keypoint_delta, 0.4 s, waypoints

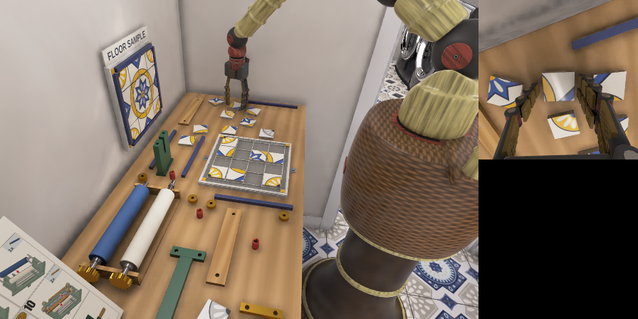R 4 621 1206, 0 100 -1, 89 -1 -46, 66. Base. Camera 646, 2 62 79, 100 -3 0

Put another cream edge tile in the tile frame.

R500500500518499491481499510 B500500500
